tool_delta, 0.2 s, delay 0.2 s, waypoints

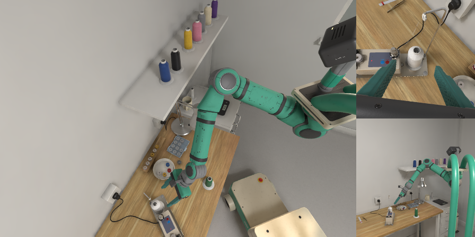R -129 991 205, -55 81 -21, -35 0 94, 83. Camera 1187, -6 82 57, 100 7 0

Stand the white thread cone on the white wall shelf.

R500500528499500500486
